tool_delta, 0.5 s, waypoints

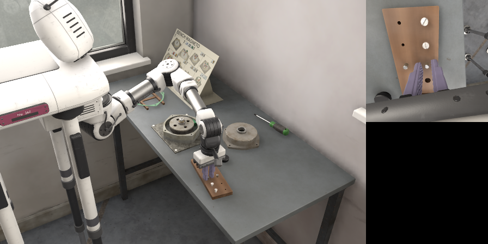R 92 1029 1118, 0 100 0, -86 0 -51, 17. Base. Camera 1065, 0 57 82, 100 0 0

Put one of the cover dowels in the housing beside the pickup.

R499500504500500500483
